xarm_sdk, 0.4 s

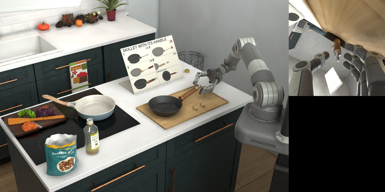R 504 -372 994, 43 86 -26, -84 28 -46, 42, tips 0 -34 176, 30 31 178, 0 31 178, -30 31 178. Base. Camera -103 1642 2099, 38 -78 -49, -90 -44 0
arm.set_servo_cartesian([504.5, -371.5, 994.4, -119.2, 57.9, -52.0])
arm.set_gripper_position(233)
arm.move_thumb(0.0, -33.8, 176.0)
arm.move_index(30.3, 31.2, 178.0)
arm.move_middle(0.0, 31.2, 178.0)
arm.move_ring(-30.3, 31.2, 177.9)
base.move(0.0, 0.0, 0.0)

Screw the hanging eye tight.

arm.set_servo_cartesian([504.6, -370.8, 994.8, -129.2, 65.5, -63.2])
arm.set_gripper_position(141)
arm.move_thumb(0.0, -22.8, 175.1)
arm.move_index(30.3, 21.9, 178.0)
arm.move_middle(0.0, 21.9, 178.0)
arm.move_ring(-30.3, 21.9, 178.0)
